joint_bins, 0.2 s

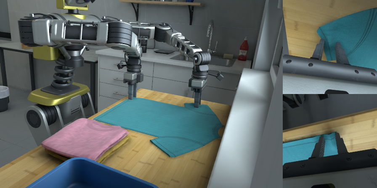R joints 93 -14 -108 94 -89 71 -72, 269 135 14, 0 0 -100, 0 100 0, 29. L joints 91 29 -110 66 -83 70 -144, 566 207 15, 5 0 -100, 0 -100 0, 30. Torso joints 440. Base. Camera 737 -855 386, -37 87 -31, 91 41 6

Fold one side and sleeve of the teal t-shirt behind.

128 128 128 129 128 128 128 67 128 128 128 128 128 128 129 69 128 128 128 128
